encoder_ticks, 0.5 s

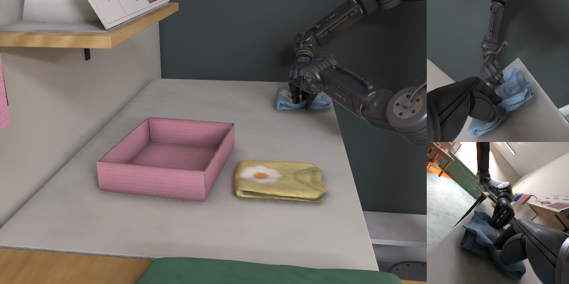R joints 81 42 -118 70 -7 53 67, 523 -146 20, -1 42 -91, -2 91 42, 1, tips 13 30 105, 18 44 106, 4 44 106, -11 37 102, -23 40 92. L joints 32 25 -50 97 63 -42 -26, 498 -38 19, 16 -36 -92, -37 84 -39, 0, tips 13 -32 105, 18 -44 106, 7 -45 106, -11 -40 103, -23 -39 92. Torso joints 693. Base. Camera 342 1315 429, 28 -89 -37, -95 -30 -1
2970,2528,707,2850,1973,2655,2805,1,13,30,105,18,44,106,4,44,106,-11,37,102,-23,40,92,2415,2332,1475,3152,2763,1566,1750,0,13,-32,105,18,-44,106,7,-45,106,-11,-40,103,-23,-39,92,693,0,0,2048

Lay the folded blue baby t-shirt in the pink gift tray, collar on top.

3015,2547,700,2888,1961,2653,2843,0,18,69,81,15,19,93,4,30,99,-9,33,99,-23,40,92,2437,2337,1487,3186,2754,1529,1794,0,18,-71,80,15,-20,93,4,-33,98,-11,-38,102,-23,-39,92,693,0,0,2048
